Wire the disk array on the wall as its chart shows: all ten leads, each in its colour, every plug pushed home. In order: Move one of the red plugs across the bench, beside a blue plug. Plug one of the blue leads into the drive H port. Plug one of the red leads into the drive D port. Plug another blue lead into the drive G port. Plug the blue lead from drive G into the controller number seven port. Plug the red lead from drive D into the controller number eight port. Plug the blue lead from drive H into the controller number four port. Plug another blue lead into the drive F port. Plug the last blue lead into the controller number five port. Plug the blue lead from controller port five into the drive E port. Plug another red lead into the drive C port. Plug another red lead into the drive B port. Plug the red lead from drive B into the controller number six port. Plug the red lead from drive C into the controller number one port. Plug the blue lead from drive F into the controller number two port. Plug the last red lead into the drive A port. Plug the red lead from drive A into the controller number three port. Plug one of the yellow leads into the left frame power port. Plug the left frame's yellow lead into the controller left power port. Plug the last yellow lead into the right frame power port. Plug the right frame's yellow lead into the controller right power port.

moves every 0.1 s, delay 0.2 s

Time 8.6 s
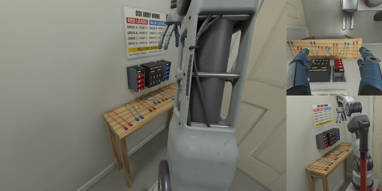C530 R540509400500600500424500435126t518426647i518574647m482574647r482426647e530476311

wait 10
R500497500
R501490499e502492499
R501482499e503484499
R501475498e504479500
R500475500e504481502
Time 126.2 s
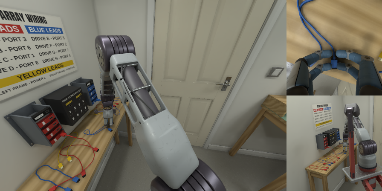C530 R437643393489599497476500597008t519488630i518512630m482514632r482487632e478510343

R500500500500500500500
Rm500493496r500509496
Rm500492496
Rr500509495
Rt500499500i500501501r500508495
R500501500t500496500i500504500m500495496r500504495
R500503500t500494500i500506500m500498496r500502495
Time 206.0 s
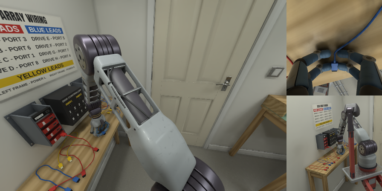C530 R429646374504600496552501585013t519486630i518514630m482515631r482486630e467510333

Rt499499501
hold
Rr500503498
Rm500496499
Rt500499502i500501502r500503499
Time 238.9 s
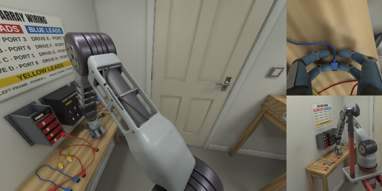C530 R422646370500600500583500444019t519482631i518518631m482517630r482484629e465509330

hold
hold
Rt500498500i500502500m500502501r500498501
Rt500495500i500505500m500506501r500495501
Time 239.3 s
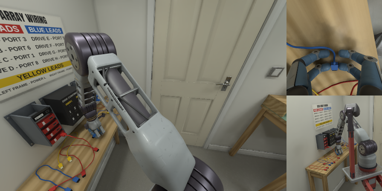C530 R422646370500600500583500444019t519482631i518518631m482517630r482483630e465509330

Rt500495500i500505500m500506500r500495500
Rr500496500
hold
hold
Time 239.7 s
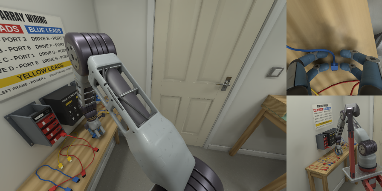C530 R422646370500600500583500444029t519477631i518523631m482523631r482478631e465509330

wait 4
R499499498t500502500i500498500m500498500r500502500
R497496497500498500500t500504499i500497499m500497499r500503499
R496489495500494500500t500507498i500492497m500492497r500508497
R497480495500490500500t499500500i500499500m500499500r500501500
R503472497500483500500t500498501
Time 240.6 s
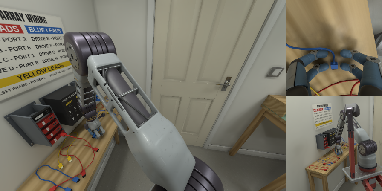C530 R422644369500600500584500446025t519480630i518521630m482521630r482479630e466508328

R512469501500476500500t500497501
R522471504500468500500
R527476505500462500500
R524482505500458500500
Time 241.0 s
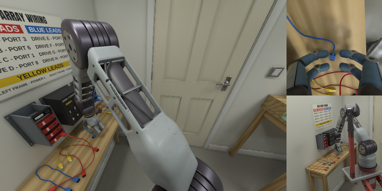C530 R424633369500600500596500471025t519480631i518520631m482520630r482480630e472499325

R517488504500456500500
R508493501500453499500
R502496500500452499500
R500498498500451500500
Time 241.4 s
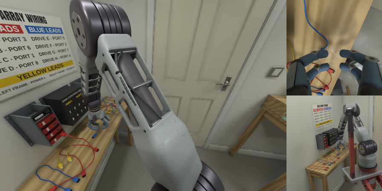C530 R433626370500600500592500539025t519479631i518520631m482521630r482480630e478494323

R500498497500451500500
R501498496500451500500
R501499496500451500500
R502499495500452500500
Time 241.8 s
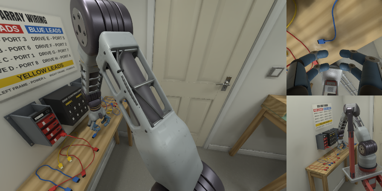C530 R433625369500600500553500585025t519479631i518520631m482521630r482480630e479494322

R501499494500452500500
R501499494500451500500
R502500494500451500500
R503500494500451500500
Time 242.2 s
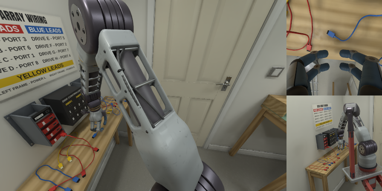C530 R434625367500600500486500599025t519479631i518520631m482521630r482480630e479493321

R504500495500451500500
R505500496500451500500
R506500497500451500500
R507500498500451499500
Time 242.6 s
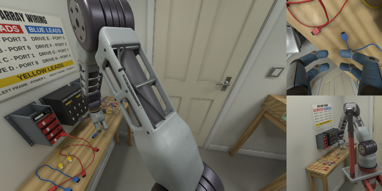C530 R435625365500600500425500567025t519479631i518520631m482521630r482480630e480492320

R507500499500451499500
R507500501499452500500
R506500502498452500500
R504501503497451499500
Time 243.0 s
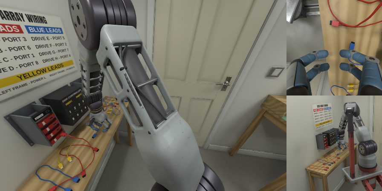C530 R438625364500600500400500503025t519479631i518520631m482521630r482480630e481491320

R502501503496451498500
R501501504495452496500
R499500505495452494500
R497501505496452493500
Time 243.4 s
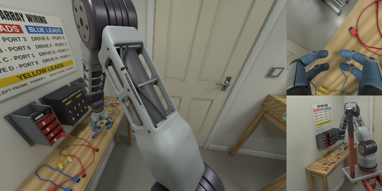C530 R440625365503600496421500438025t519479631i518520631m482521630r482480630e480492322

R496501506497452493500
R494502505498452493500
R492503504499452493500
R489505502501452493500
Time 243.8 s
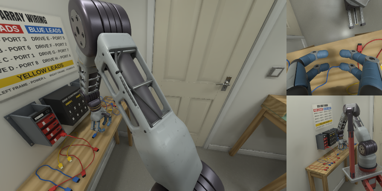C530 R439625368516599497478500402025t519479631i518520631m482521630r482480630e475496323

R487508500502452493500
R483511497503452494500
R480513497503453496500
R477516498502456498500
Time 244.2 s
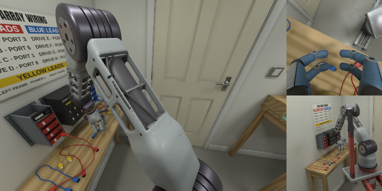C530 R434628369523597512546500411025t519479631i518520631m482521630r482480630e469498319

R477518499502461499500
R481517499501471500500
R486512500500482501500
R493506501500492501500
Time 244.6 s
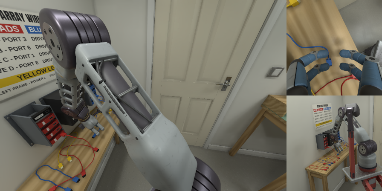C530 R425635368515595526588499453025t519479631i518520631m482521630r482480630e464501317

hold
R500500500500500500500
hold
hold
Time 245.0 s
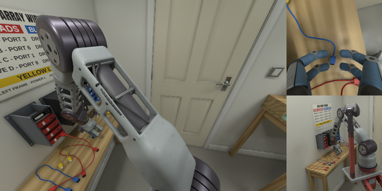C530 R422637369511596527593500463025t519479631i518520631m482521630r482480630e463502318

hold
R500503502
R500507504
R500512506501500499500
R500514506
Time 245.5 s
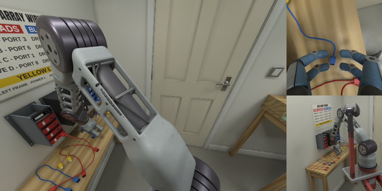C530 R422638369511596527593500463025t519479631i518520631m482521630r482480630e462503319

R499512504
R499507502
hold
hold
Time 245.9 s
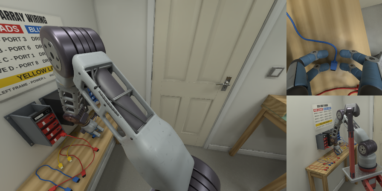C530 R422643371512595528593499462025t519479631i518520631m482521630r482480630e460507321

hold
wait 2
Rt500505500i500496500m500497500r500503500
Rt500506500i500495500m500495500r500505500
Rt500506500i500495500
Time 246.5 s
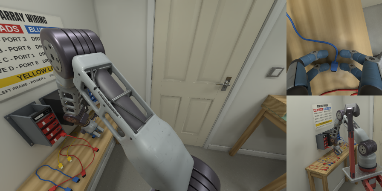C530 R422643371512595528593499463023t519480631i518520631m482520630r482480630e460507321

Ri500495500m500495500r500505500
Rt500502500i500495500m500495500r500505500
Rt500502500i500495500m500500501r500499500
Rt500503500i500495500m500501500r500499500
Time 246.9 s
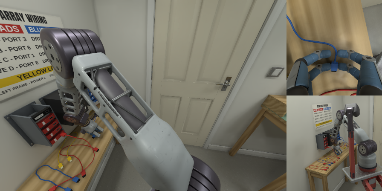C530 R422643371512595528593499463011t519486631i518513631m482515631r482485631e460507321

Rt500504500i500494500
Rt500504500i500495500
Rt500504500i500494500
Rt500504499i500494499
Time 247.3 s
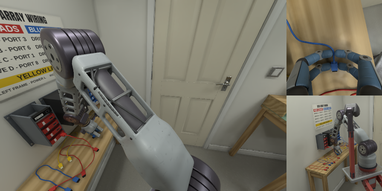C530 R422643371512595528593499463002t519490631i518508631m482516631r482484631e460507321

Rt500505499i500493499
Rt500504497i500492495m500493497r500507497
Rt500513489i500479483m500479487r500521487
Rt500521481i500469470m500470476r500530476
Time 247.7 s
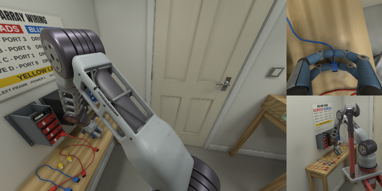C530 R422643371512595528593499463000t519491632i518506633m482515631r482485631e460507321

Rt500523480i500467467m500468474r500533473
Rt500522482i500468469
Ri500469470
R500498500t499521483i500469471
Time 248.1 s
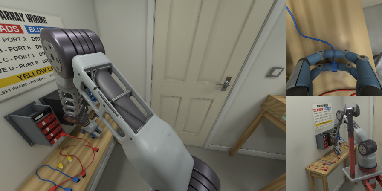C530 R422643371512595528593499463000t519493630i518504630m482513630r482485630e460507321

R500494499
R500489499
R499484498
R499483498
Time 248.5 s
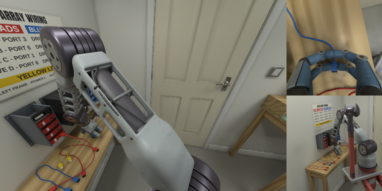C530 R422641371512595528593499463000t518494629i518503629m482513630r482485630e461505320

R499486497
R499492499
hold
R500499500
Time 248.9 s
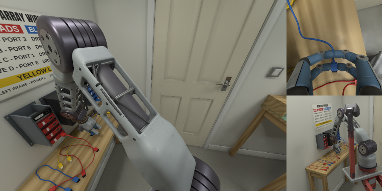C530 R421635370512595528593499463000t518494629i518504629m482513630r482485630e463502318

hold
hold
hold
Rt501521482
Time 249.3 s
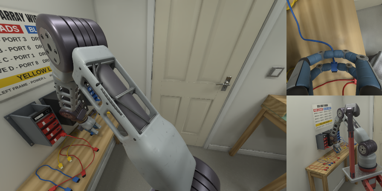C530 R421635370512595528593499463000t518494630i518504630m482513630r482486630e463502317

hold
R502499500499501500500
R506497500498505501500t499521482
R512493501496512502500
R520488502493520504500
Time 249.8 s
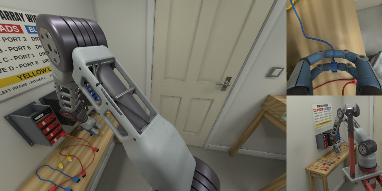C530 R422635370512595527592499461000t520494630i518504630m482513630r482486630e464501318

R529483501491527506500i500469470m500473478
R534477502490532508500i500468469m500471476r500534471
R536472501491535509500t500522481r500535468
R535469503493536509500m500482492
